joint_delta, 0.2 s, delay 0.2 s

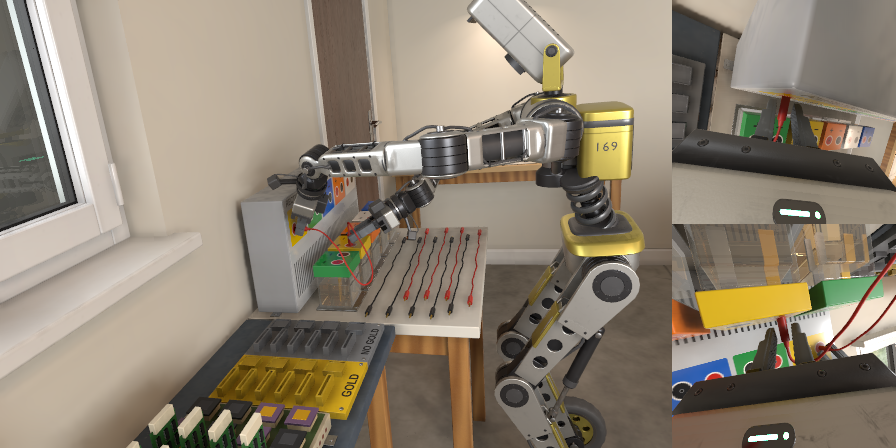R joints 72 3 -99 86 5 -60 87, 540 142 142, 82 39 -42, -43 90 0, 22. L joints 95 49 -98 70 109 -54 -159, 627 271 212, 43 -38 -82, 0 -91 42, 22. Torso joints 371. Base. Camera 144 1418 579, 31 -91 -29, -95 -29 -11

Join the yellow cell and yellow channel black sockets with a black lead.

R500514501535498479501500 L511522501530494494512500
